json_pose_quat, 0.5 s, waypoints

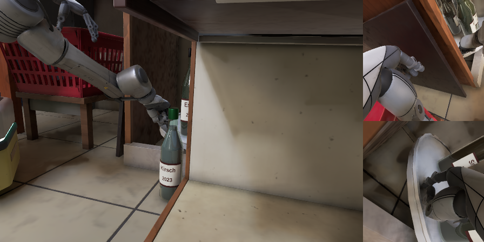R 740 -104 8, 26 -19 -95, 77 64 8, 0, tips 27 85 102, 31 119 131, 5 44 71, -11 41 63. L 477 96 331, 0 0 -100, -100 0 0, 104, tips 9 10 133, 25 -112 135, 7 -113 135, -11 -113 131. Camera 395 -859 250, 47 85 -24, 88 -47 4
{"right": {"position": [0.740, -0.104, 0.008], "rotation": [0.162, 0.425, 0.890, -0.030], "gripper": 0.000, "thumb": [0.027, 0.085, 0.102], "index": [0.031, 0.119, 0.131], "middle": [0.005, 0.044, 0.071], "ring": [-0.011, 0.041, 0.063]}, "left": {"position": [0.477, 0.096, 0.331], "rotation": [0.000, -0.707, 0.707, 0.001], "gripper": 0.104, "thumb": [0.009, 0.010, 0.133], "index": [0.025, -0.112, 0.135], "middle": [0.007, -0.113, 0.135], "ring": [-0.011, -0.113, 0.131]}}

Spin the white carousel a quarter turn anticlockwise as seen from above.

{"right": {"position": [0.735, -0.113, -0.004], "rotation": [0.160, 0.436, 0.885, -0.045], "index": [0.032, 0.117, 0.131], "middle": [0.006, 0.044, 0.069]}, "left": {"position": [0.477, 0.096, 0.330]}}
